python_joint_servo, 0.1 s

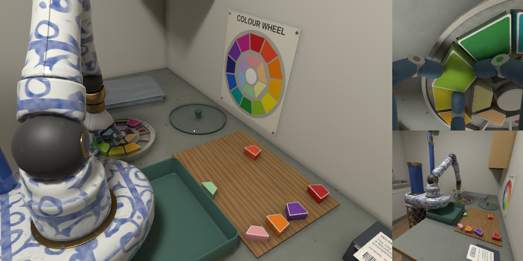R joints -65 41 5 117 -9 24 40, 196 371 36, -1 -2 -100, 79 61 -2, 39, tips 0 -27 132, 24 14 133, -24 14 133. Torso joints 583. Base. Camera 71 -413 614, 45 69 -56, 85 -53 3
arm.servo_j([-1.137, 0.713, 0.095, 2.049, -0.149, 0.411, 0.692])
arm.gripper.move(0.039)
arm.move_thumb(0.000, -0.027, 0.132)
arm.move_index(0.024, 0.014, 0.133)
arm.move_middle(-0.024, 0.014, 0.133)
torso.move(0.583)
base.move(0.000, 0.000, 0.000)

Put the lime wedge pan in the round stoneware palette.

arm.servo_j([-1.139, 0.722, 0.093, 2.047, -0.150, 0.404, 0.693])
arm.gripper.move(0.024)
arm.move_thumb(0.000, -0.022, 0.130)
arm.move_index(0.015, 0.011, 0.129)
arm.move_middle(-0.014, 0.011, 0.128)
